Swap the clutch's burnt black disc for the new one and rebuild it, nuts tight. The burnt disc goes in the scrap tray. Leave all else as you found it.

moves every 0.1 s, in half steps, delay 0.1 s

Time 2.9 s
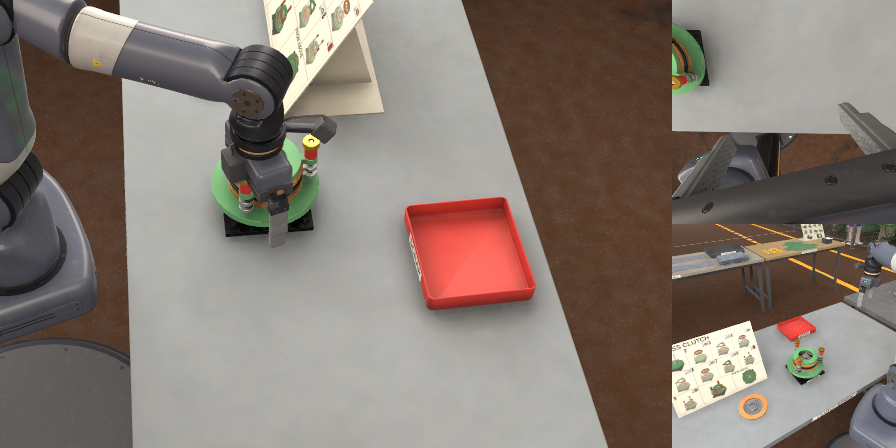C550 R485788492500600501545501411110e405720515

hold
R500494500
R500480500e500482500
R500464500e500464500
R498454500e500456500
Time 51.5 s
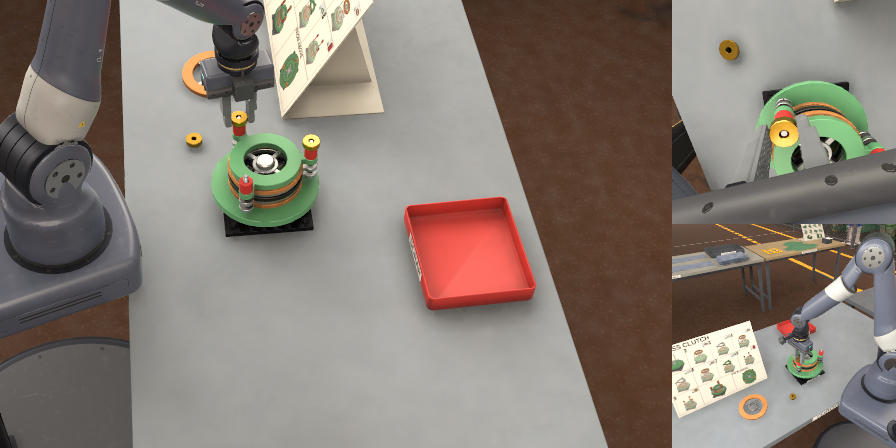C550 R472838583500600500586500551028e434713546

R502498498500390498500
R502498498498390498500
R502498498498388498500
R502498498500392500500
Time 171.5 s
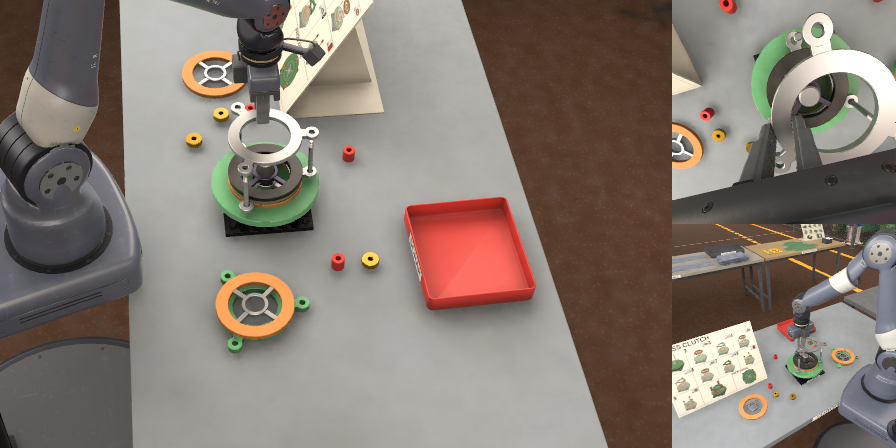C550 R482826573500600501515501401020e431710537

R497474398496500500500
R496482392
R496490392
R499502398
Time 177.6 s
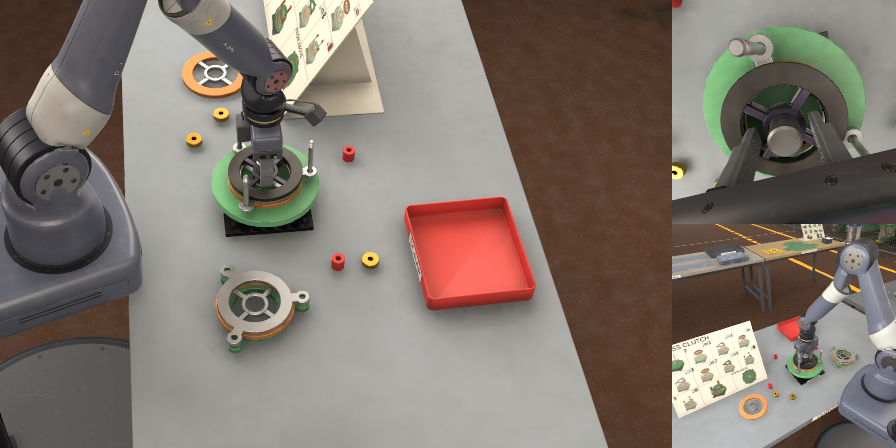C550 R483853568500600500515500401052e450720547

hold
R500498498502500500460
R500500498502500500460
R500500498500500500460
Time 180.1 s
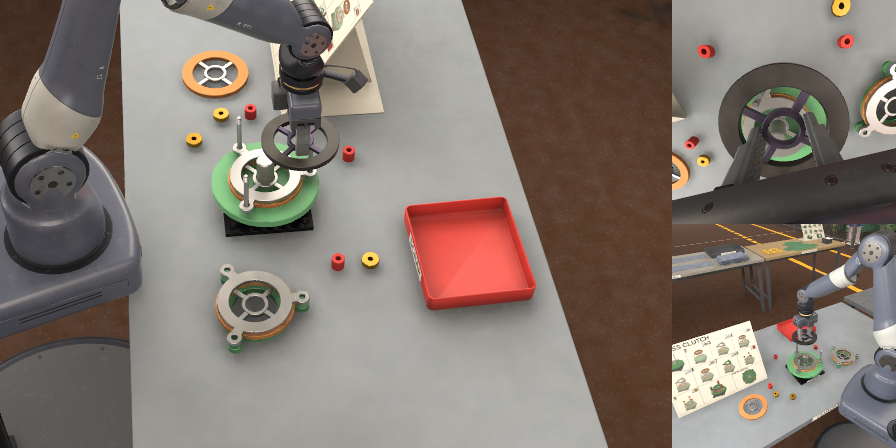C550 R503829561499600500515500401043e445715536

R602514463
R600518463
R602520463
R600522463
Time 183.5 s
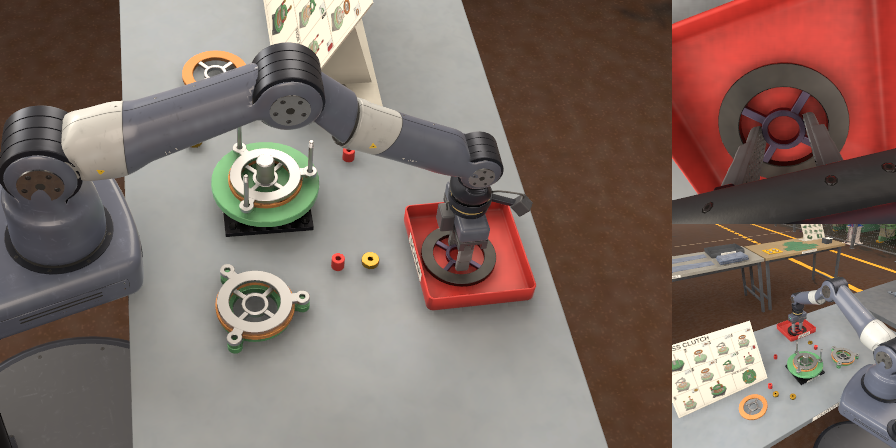C550 R566869540500600500516500401043e493768531

hold
hold
R498500500500500500510
hold
hold
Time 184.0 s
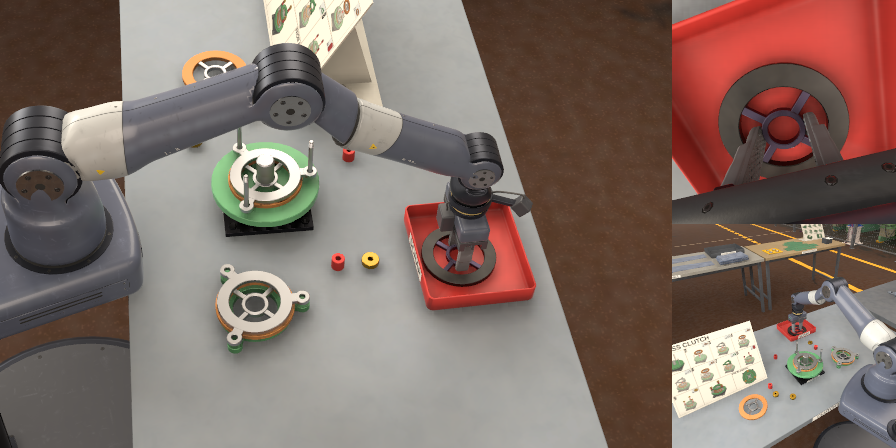C550 R566870540500600501516501401051e493768531

hold
R498492498
R498480498
R498460500
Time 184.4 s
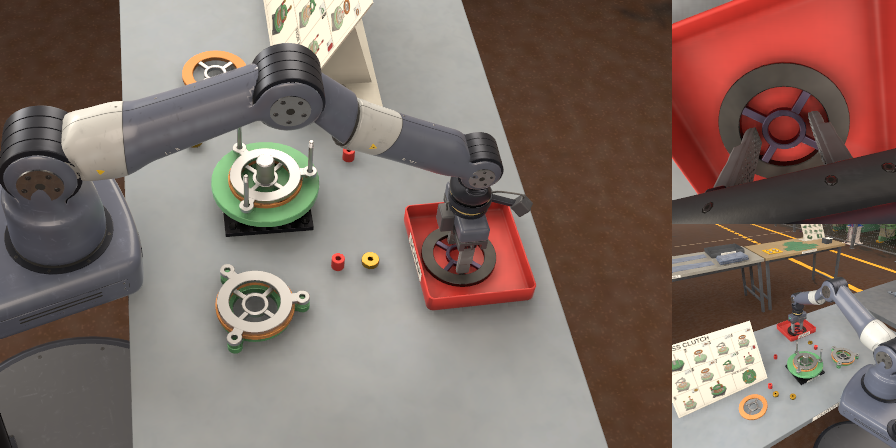C550 R566869540500600500516500401053e493767531

R498436500
R490418509
R477412521
R460416536
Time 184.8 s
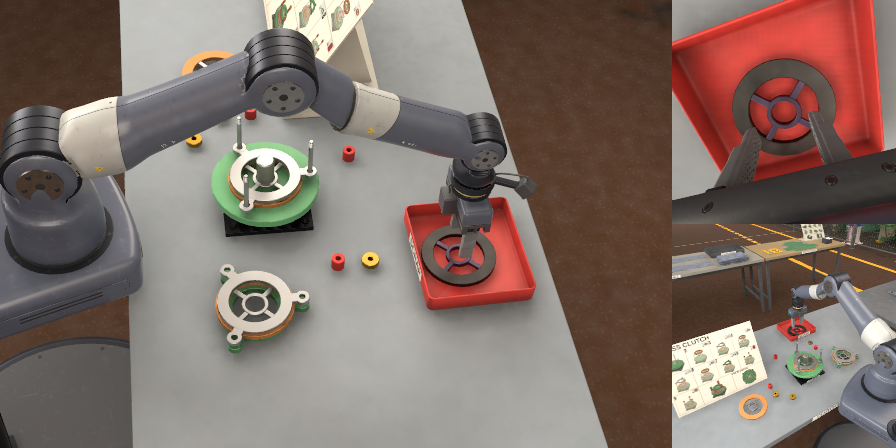C550 R565854542500600500516500401053e488756532

R445430549500502500500
R433446564
R428464568500502502500
R426476570
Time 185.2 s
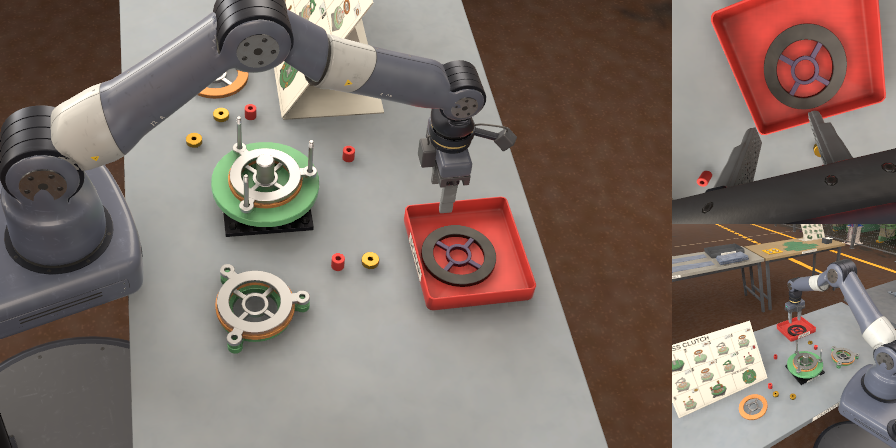C550 R552841553501600500515500401053e478741537

R424484572500502500500
R422492574500502500500
R420496574500502502500
R422500572500502502500
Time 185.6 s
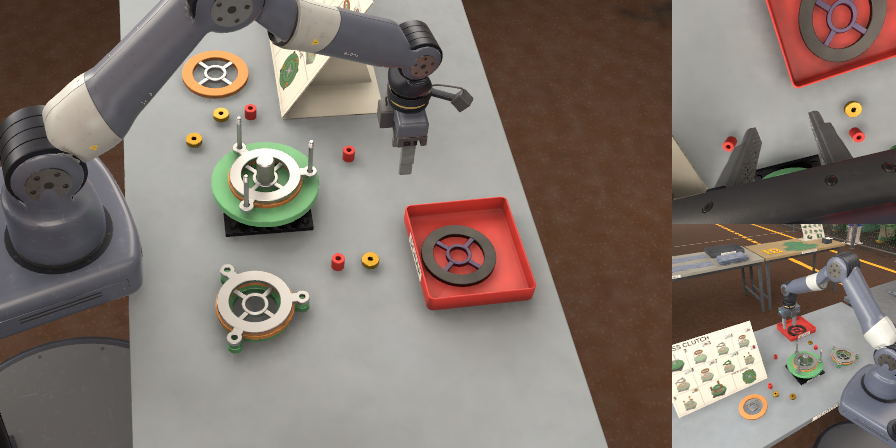C550 R535838570500600500514500401053e468733545

R424504572502502500500
R424506572502502500500
R424508572
R424512572500502500500
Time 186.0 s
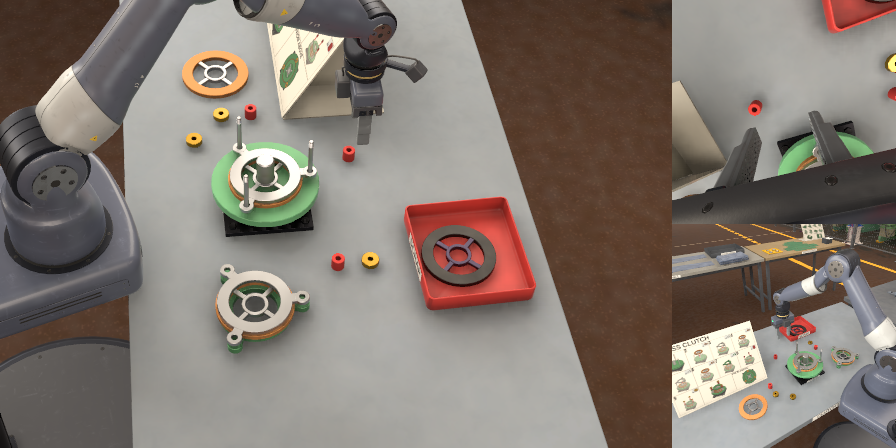C550 R519839586500600500512500401053e460729553

R424512570500504500500
R424512572
R424514572502502502500
R424516572
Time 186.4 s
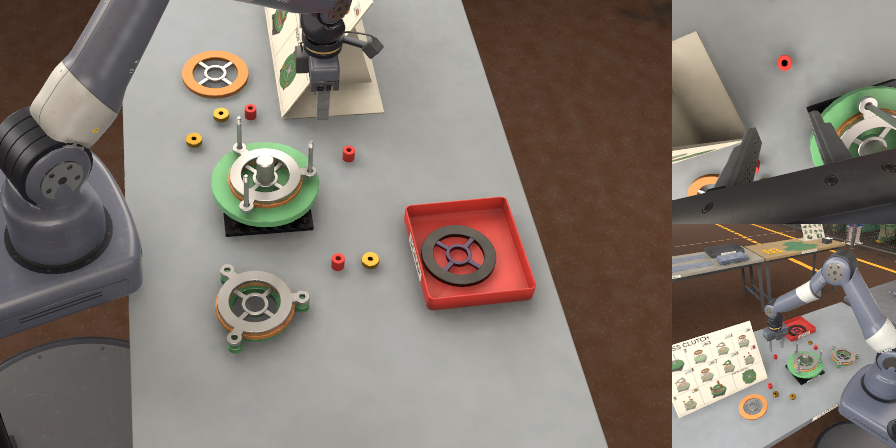C550 R502842602500600499510499401053e453729561

R424516570502502500500
R426516570
R426518570500502500500
R424520570500502502500
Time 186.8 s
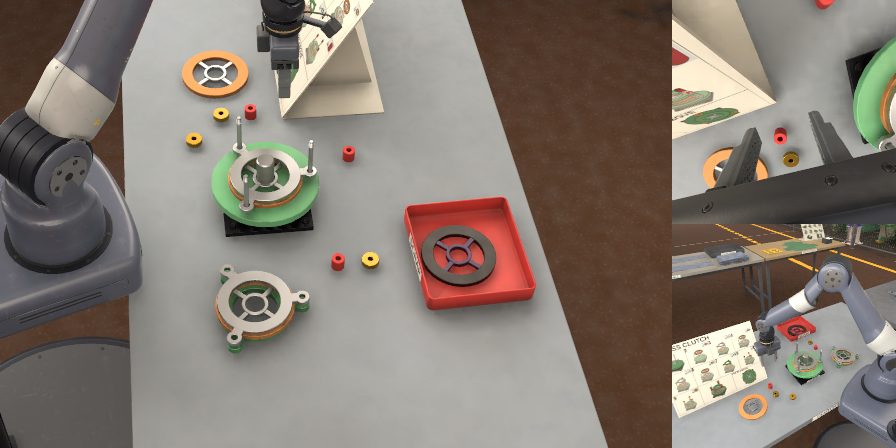C550 R485846618501600500509500400053e446731571

R424520570502502502500
R426522570502502500500
R428526568
R431528564
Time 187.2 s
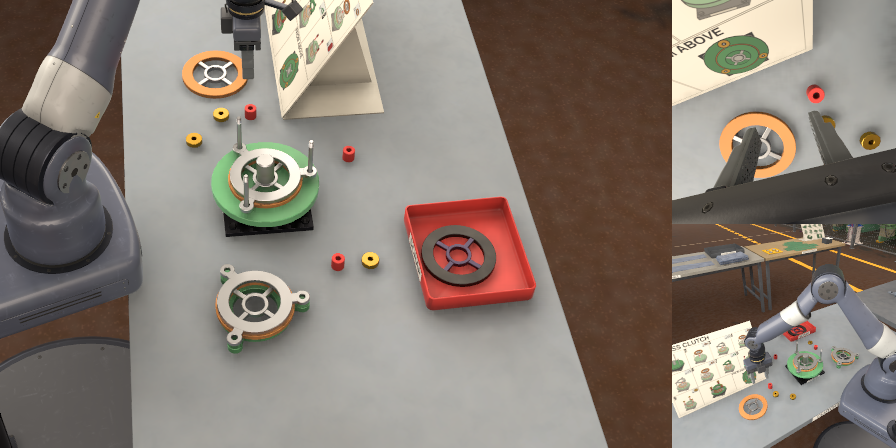C550 R469852634500600500507499400053e439736581

R441532555502502502500
R456530540
R473526521
R488516509
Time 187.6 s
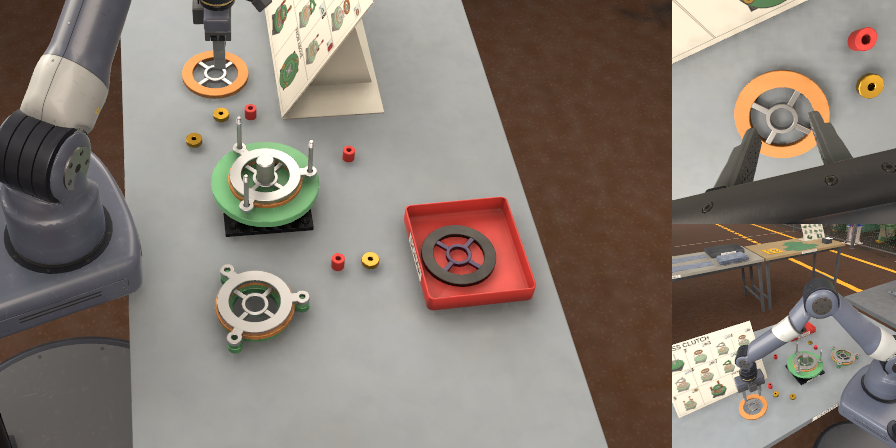C550 R457859645500600500506500400053e435742588

hold
R500500498
hold
hold
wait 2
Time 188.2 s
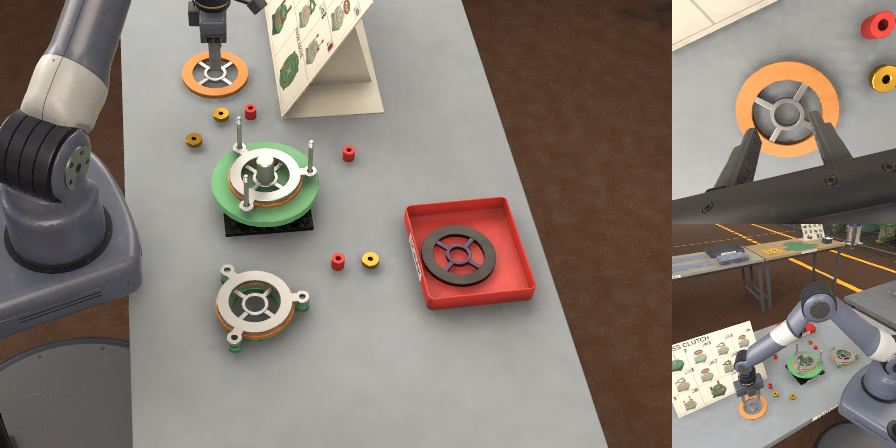C550 R457860646500600500506500400053e435743589

R500498496
R502498496
hold
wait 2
R498512496
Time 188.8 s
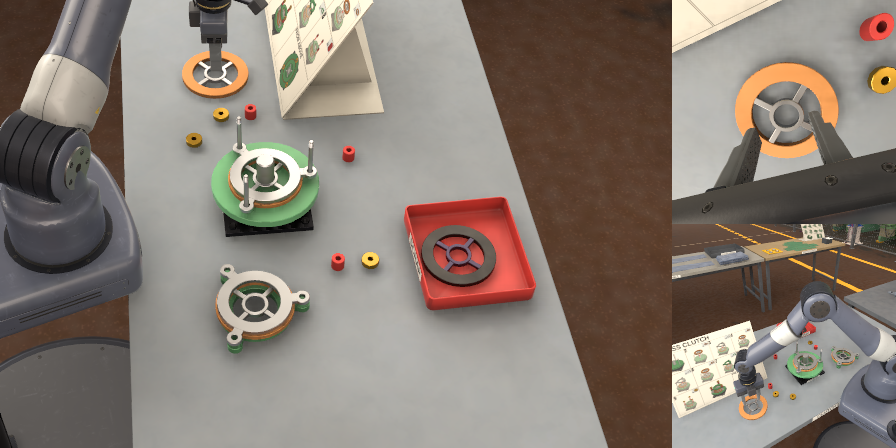C550 R457860645500600500506500400053e435743589

R496528494
R496538494500502500500
R498540496
R500532496
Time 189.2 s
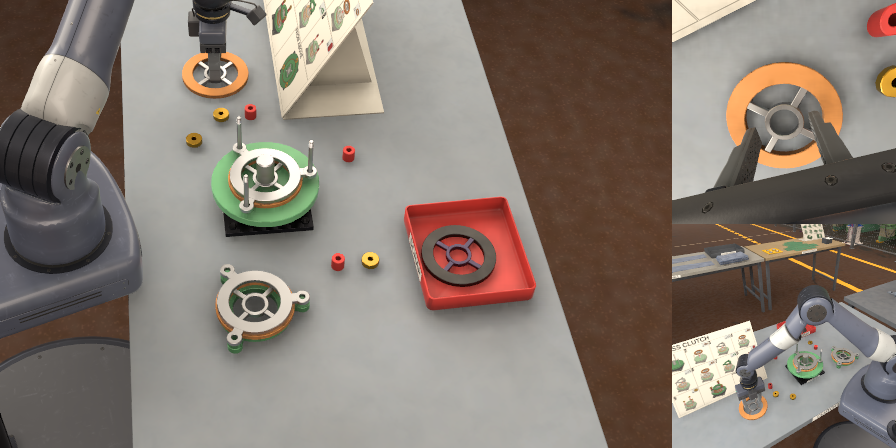C550 R456868645500600500505500400053e436747592

R500518498
hold
hold
R500498498500500500460
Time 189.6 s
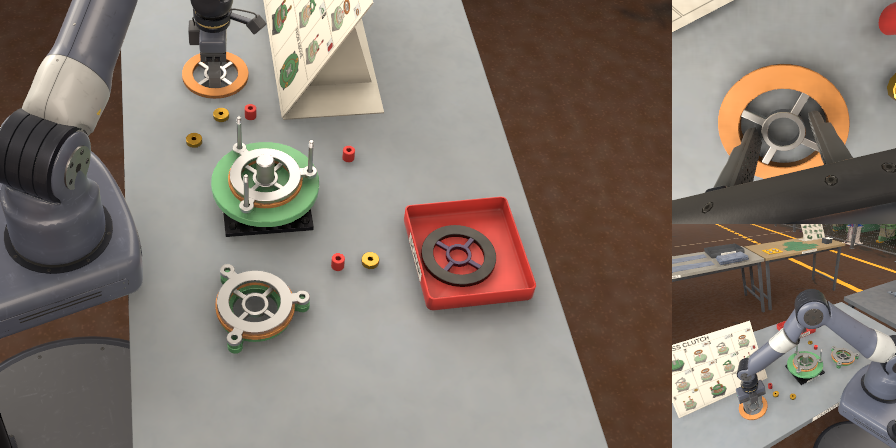C550 R456871645500600500505500400052e436748593

R500498498500500500460
R500498498500500500460
R500498498500500500490
R500496498500500500490
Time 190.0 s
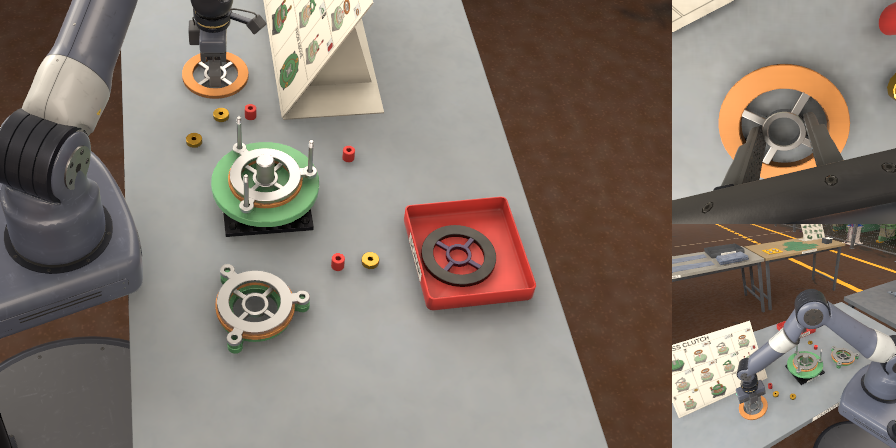C550 R456871645500600500505500400043e436749593

R500484498500500498490
R500472498
R498464498
R500466498
R500478498
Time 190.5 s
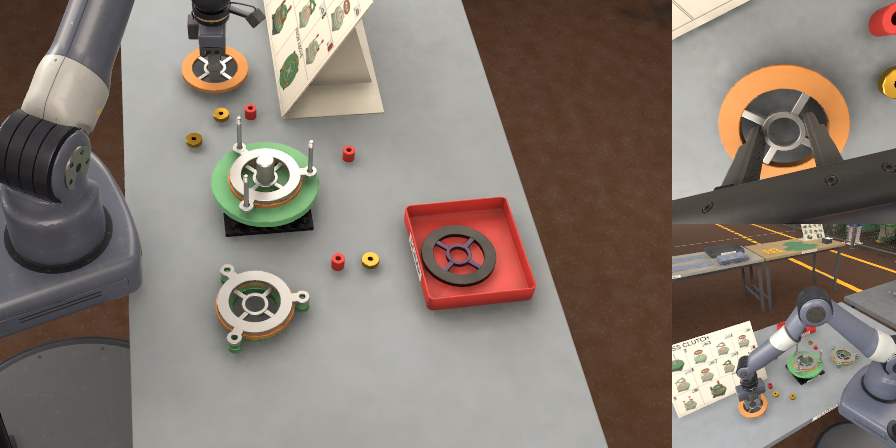C550 R456865645501600500505500400043e435744590

hold
hold
R500484496
R503470490
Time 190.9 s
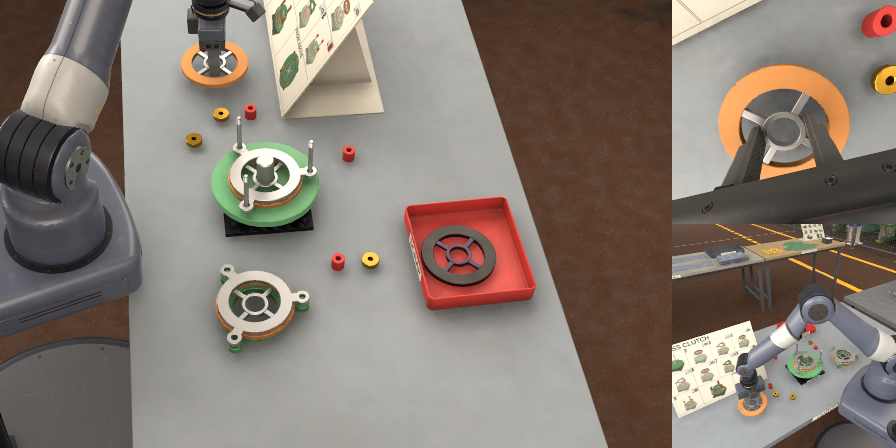C550 R456863644500600500505500400043e435743590

R510454471
R516442453500498502500
R521432437
R524430425500498500500
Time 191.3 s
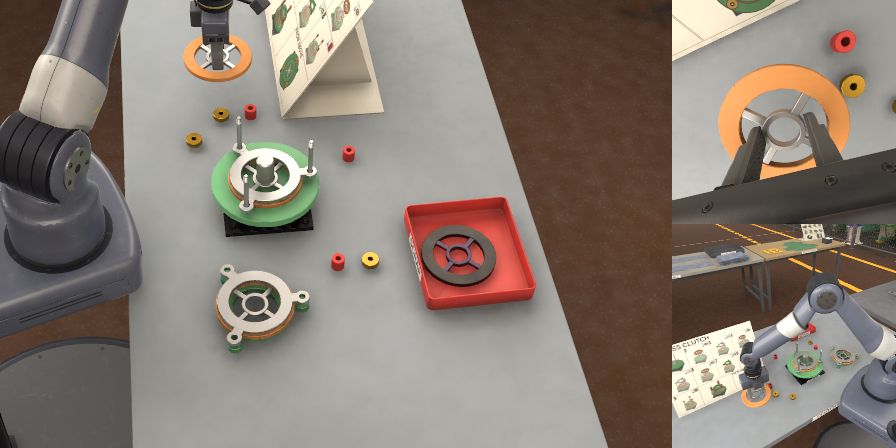C550 R460851635500600500506500400043e435733580

R526432419500496500500
R527432414498496500500
R529436414
R530438416500498500500
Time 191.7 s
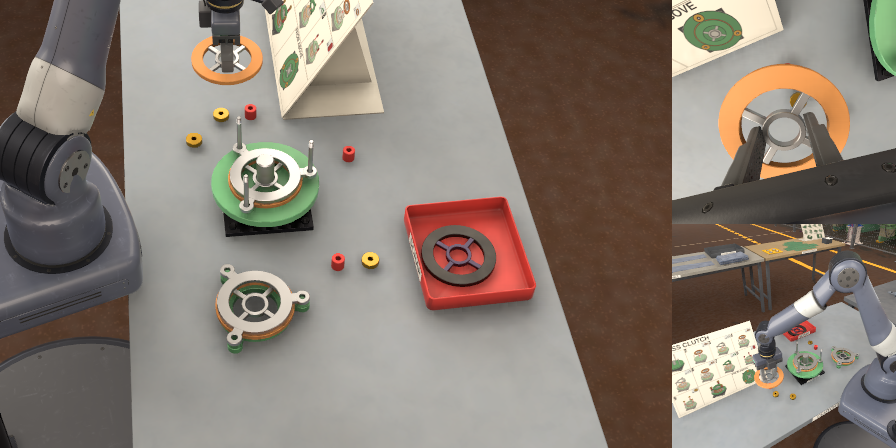C550 R466837618500600500508500400043e434721564

R531438412500496500500
R531440408498496498500
R531444408498496500500
R533446406
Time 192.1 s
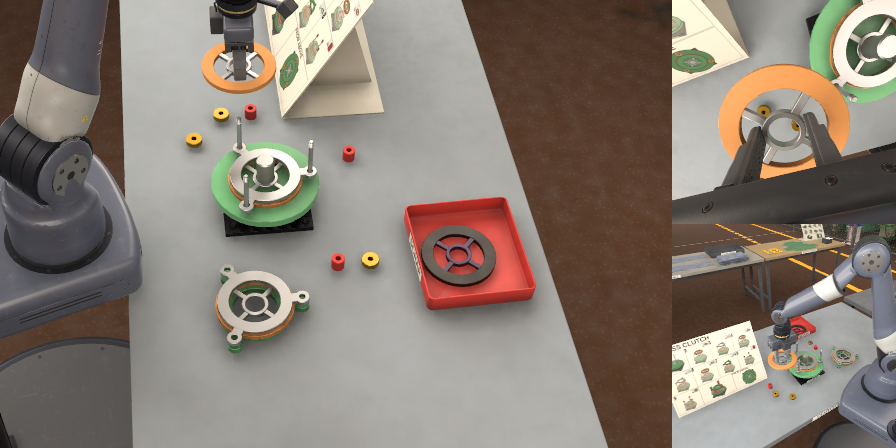C550 R473824599500600501511501401043e430713548

R533456406498498500500
R533468404498496498500
R533492406
R529514414500498500500
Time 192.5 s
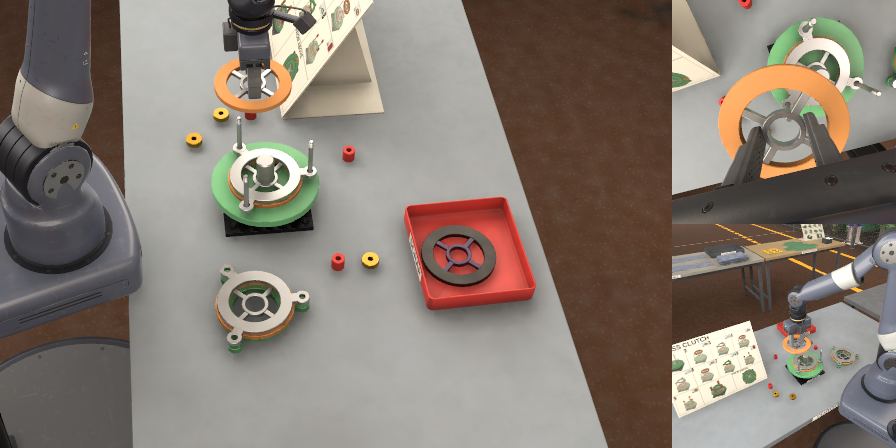C550 R480818578500600500513500401043e427709536

R523544437
R516564459498498500500
R509576477
R503574488500498500500
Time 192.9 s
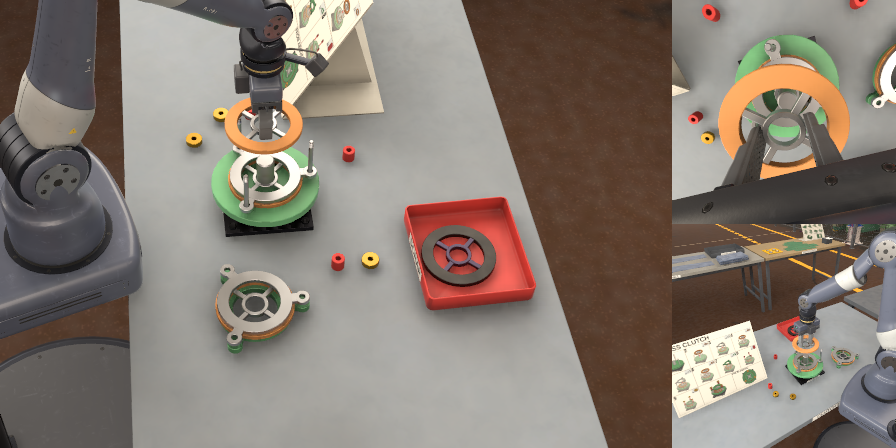C550 R483831568500600500515500401043e434711537

R502560496
R500540498
R500524500
R498512498
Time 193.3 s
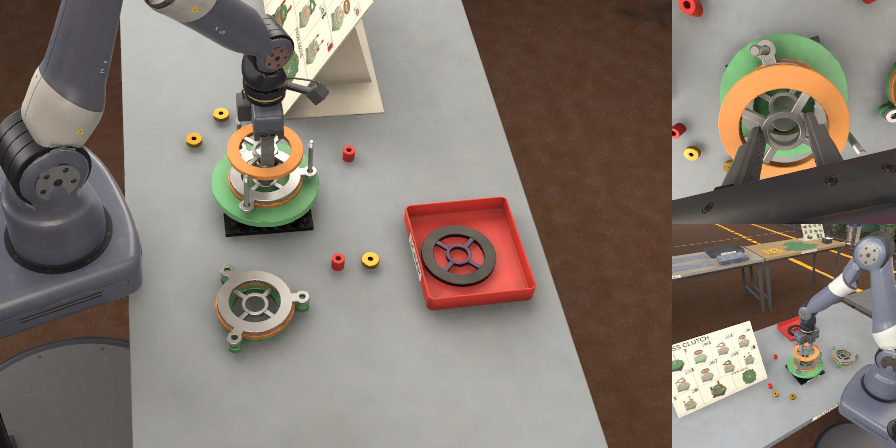C550 R484841568500600500515500401043e441715541

R498504498
hold
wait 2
R500500500
R500506500
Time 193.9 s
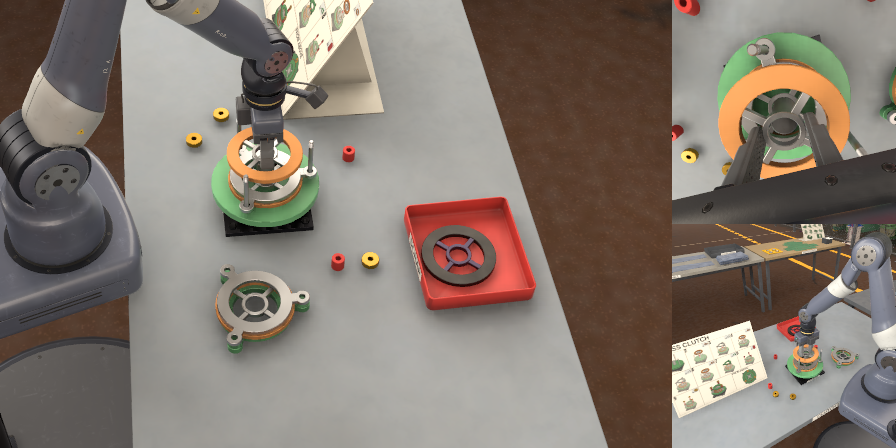C550 R484842568500600500515500401043e442715542

R500508498
R500508498
R500508498
R500508498
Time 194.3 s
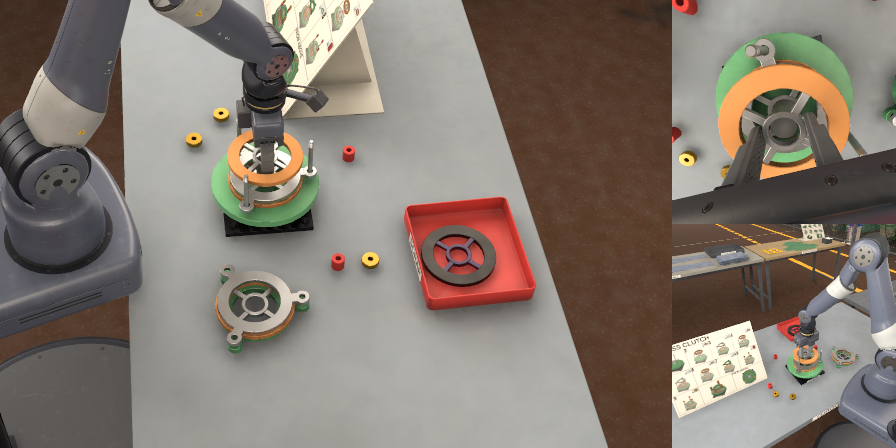C550 R484845568500600500515500401043e444716543

R500508498
R498508498
R498508500
R500508500
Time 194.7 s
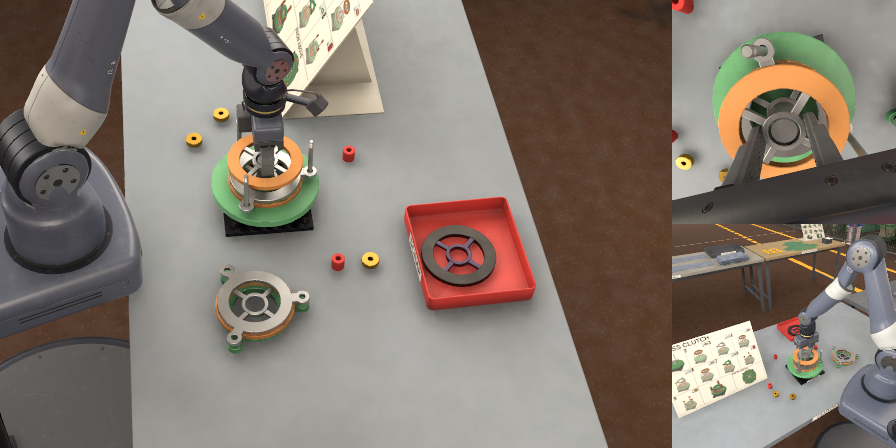C550 R484847568500600500515500401043e445717544

R500508498
R500508498
R500508498
R500506500
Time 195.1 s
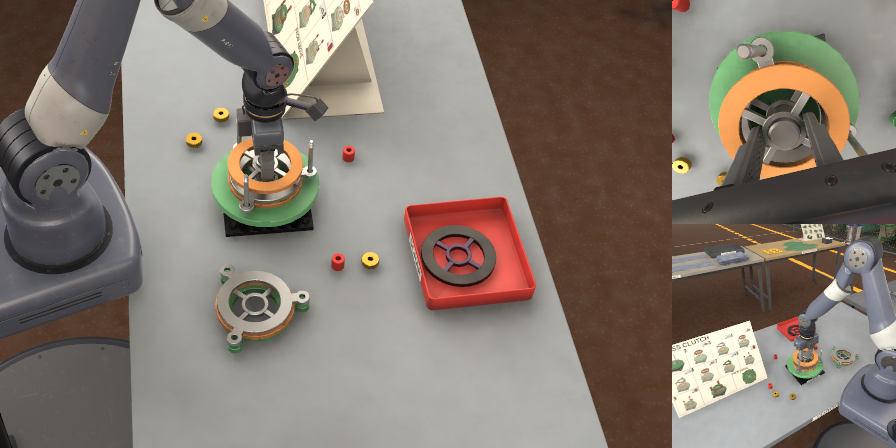C550 R484849568500600500515500401043e447718545

R498508498
R498508498
R500508498
R500508500
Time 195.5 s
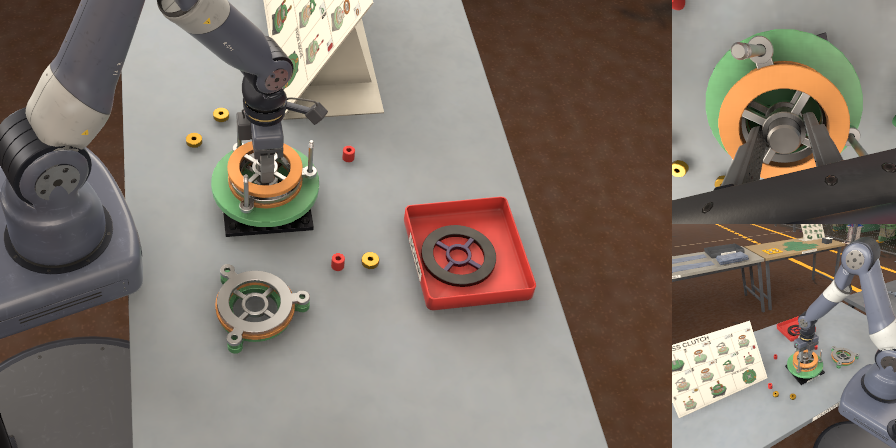C550 R484851568500600500515500401043e449719546

R500508500
R498506498
R498504498
hold
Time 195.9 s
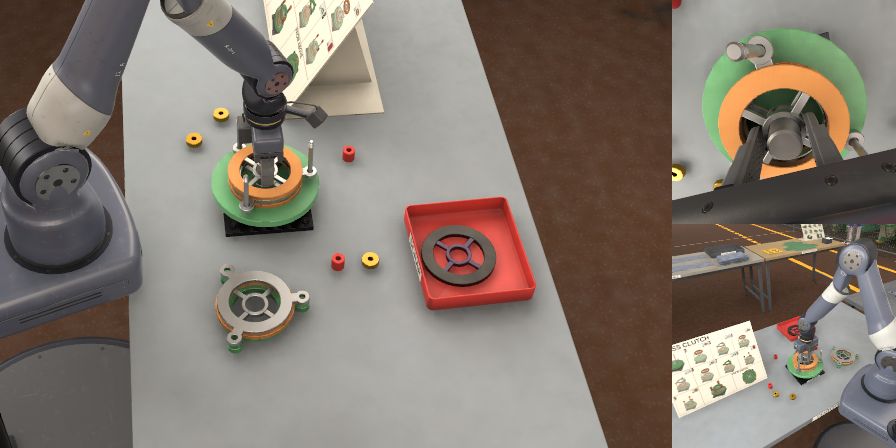C550 R484853568500600500515500401043e450720547

hold
R500500500500500500510
hold
R500500498
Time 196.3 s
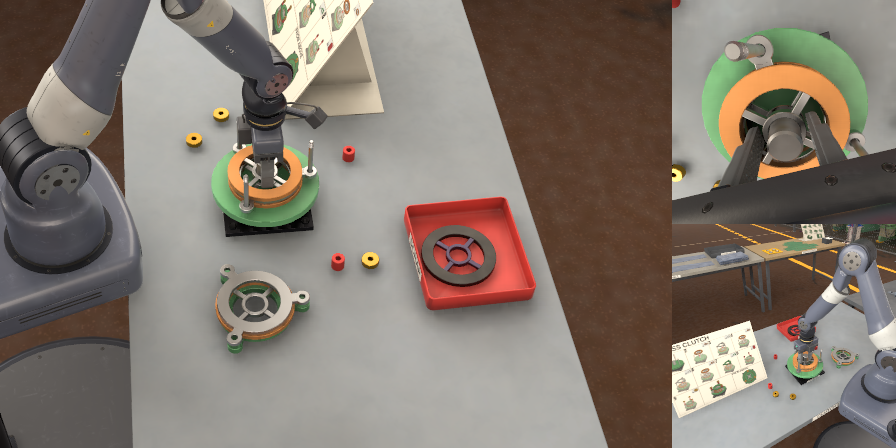C550 R484854568500600500515500401053e450720547

hold
R500498498
R500488498
R500472498
R498446498
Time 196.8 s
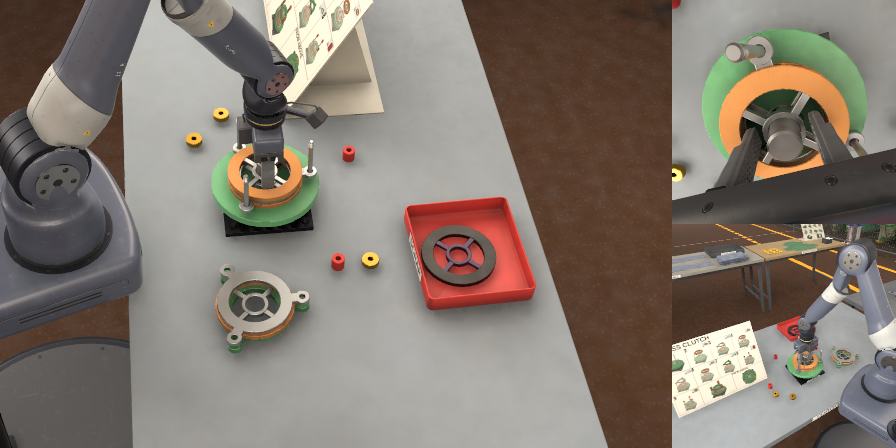C550 R484852568500600500515500401053e448719545

R498422498500500500479
R498402496
R500392492
R499404478
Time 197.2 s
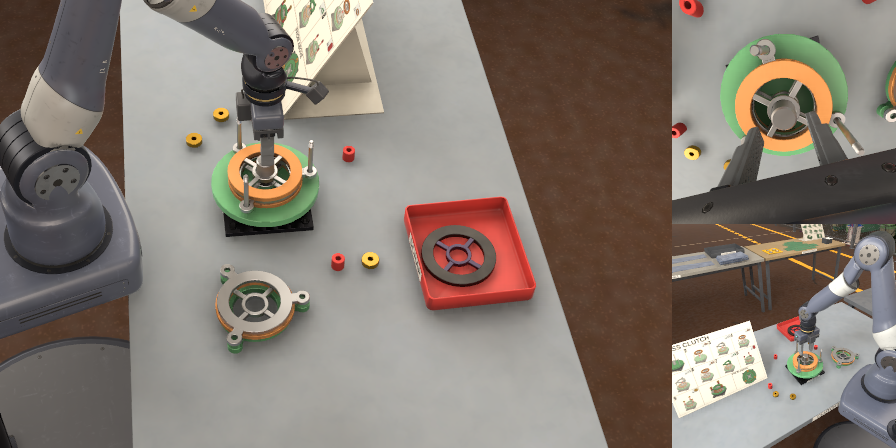C550 R484834567500600500515500401038e434711537

R498426458
R496454434
R494484416
R493512404
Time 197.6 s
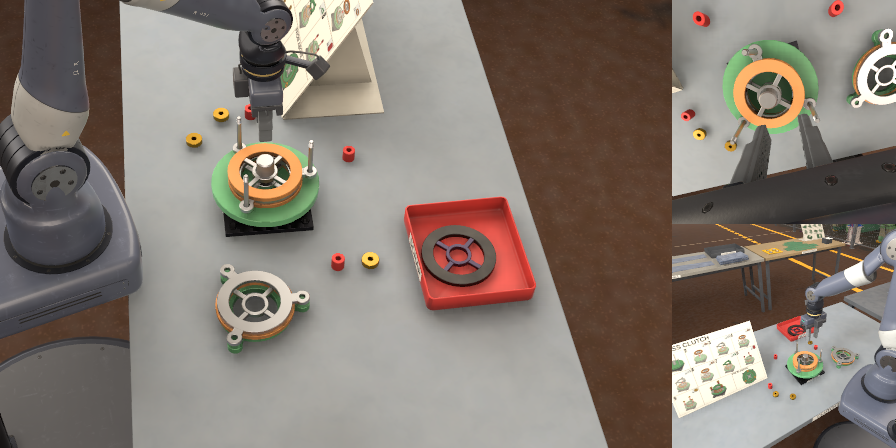C550 R483820557500600501515501401032e423707528

R493534398
R493552400
R493564406
R496578420
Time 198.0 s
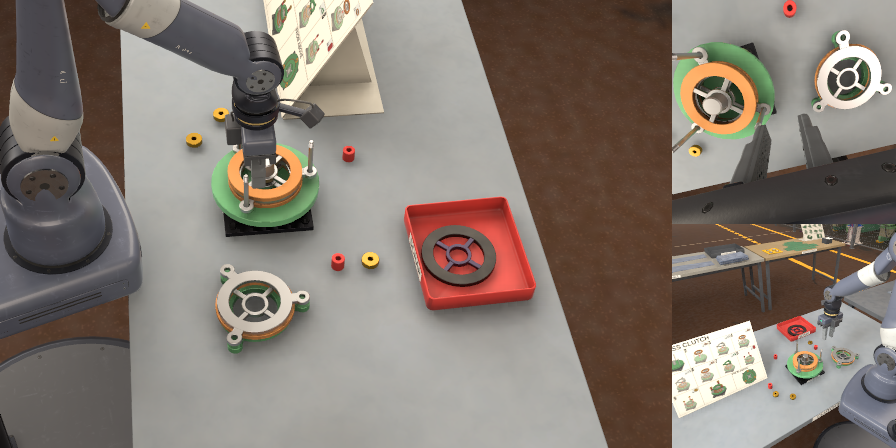C550 R481828535500600501515501401032e427708524

R497588436
R496592454
R496588470
R499568486
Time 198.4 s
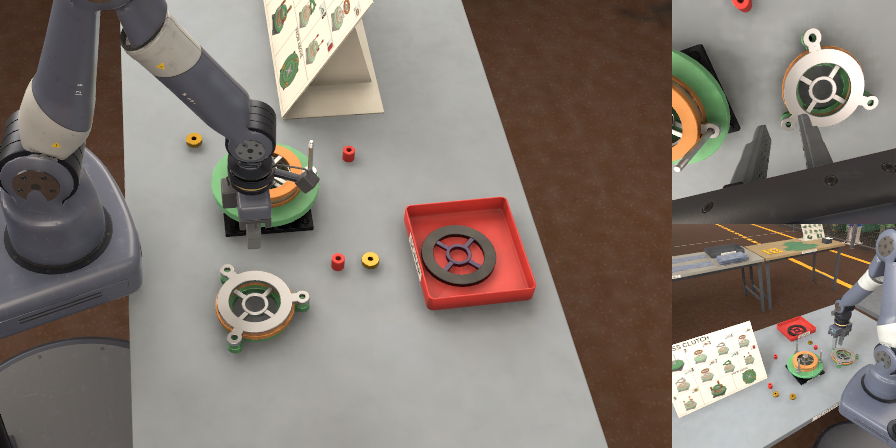C550 R481847523499600501515501401032e445714521

R500544494
R500520498
hold
hold
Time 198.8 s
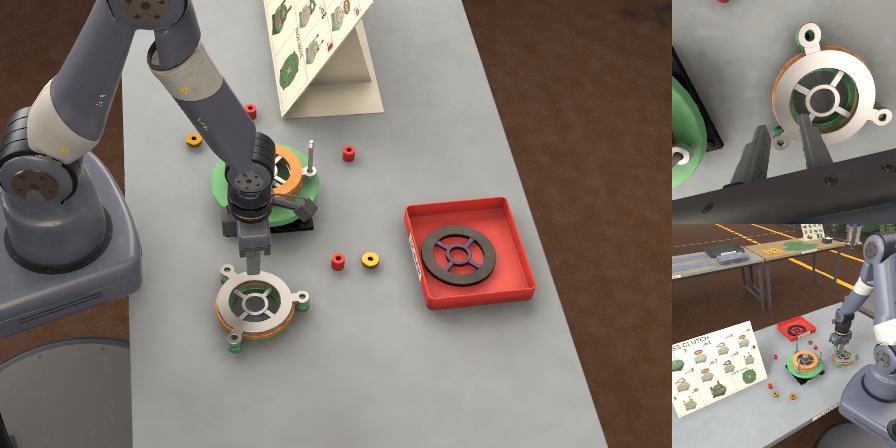C550 R481855522500600500515500401032e452717521

hold
hold
R498500500
R498500502
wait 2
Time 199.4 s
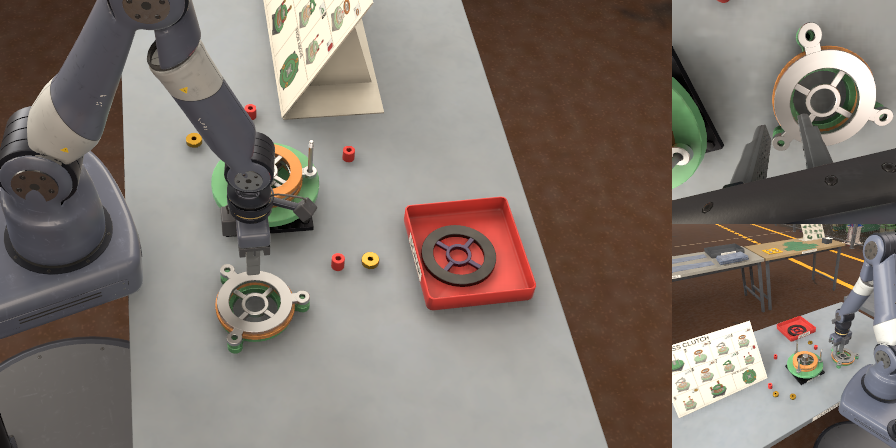C550 R481855522500600500515500401032e452717521

hold
R500514498
R500528498
R500538500
R498540500
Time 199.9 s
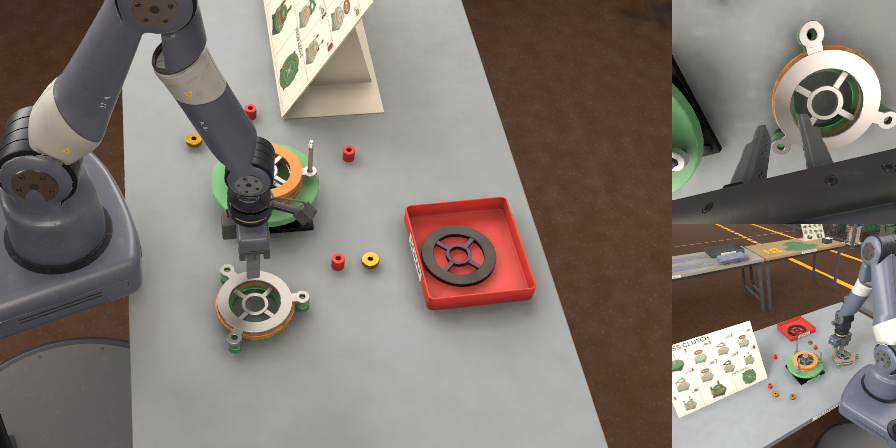C550 R481859522500600500515500401032e458721521

R498534500
R500518500
R500508500
hold
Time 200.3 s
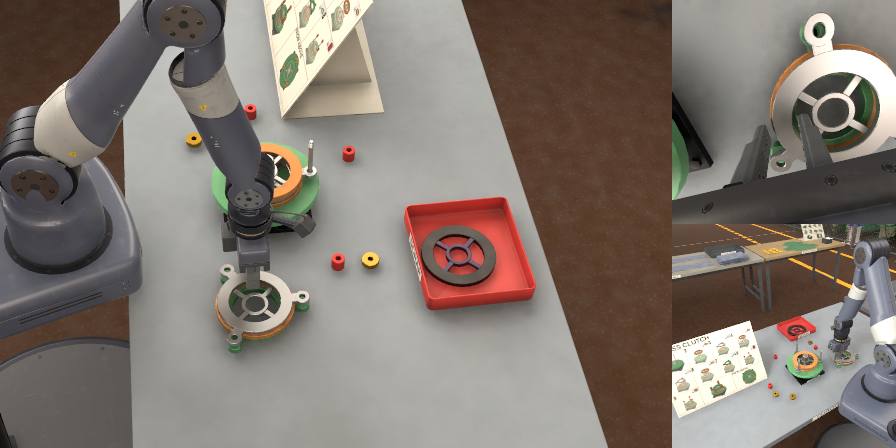C550 R481865522500600500515500401032e463724521

hold
R500498498500500500469
hold
hold
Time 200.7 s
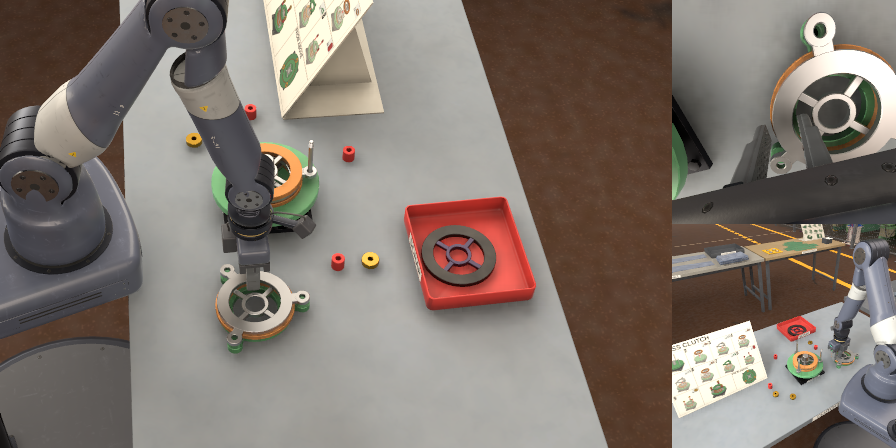C550 R481865522500600500515500401023e463724521

hold
R500498500
R500486500
R500472500
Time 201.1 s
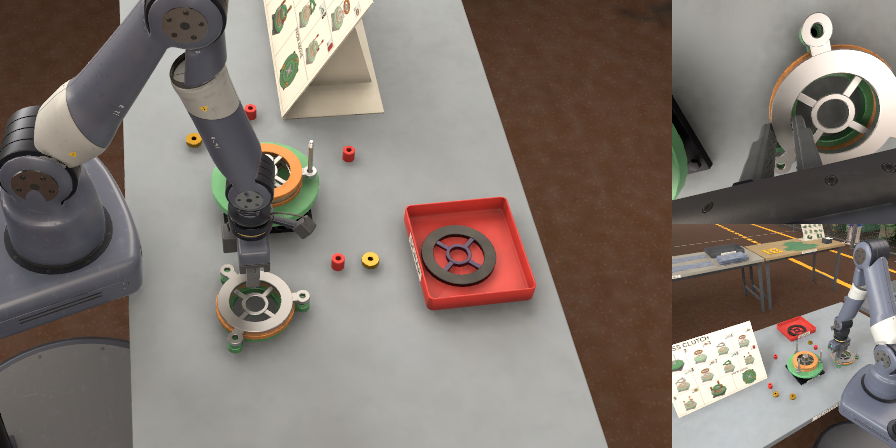C550 R481865522500600501515501401020e462724521

R498466498
R498464498
R500476498
hold
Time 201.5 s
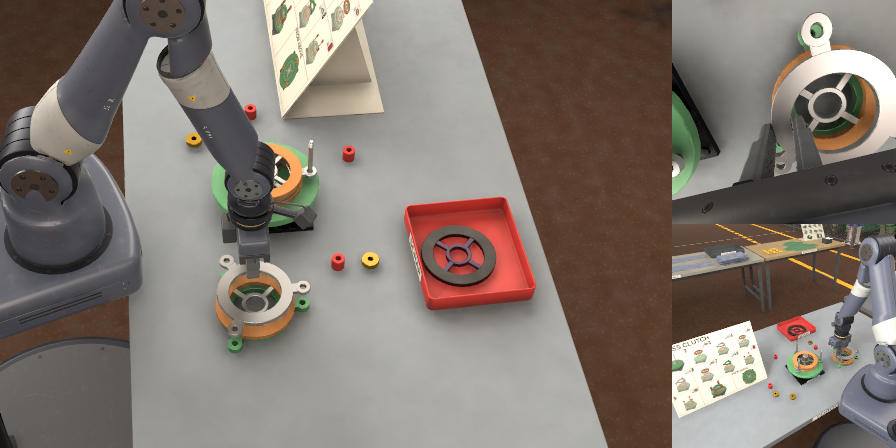C550 R481858522500600501515501401020e455719521

hold
hold
R498496500
R498490500498500498500
R500478500496500498500
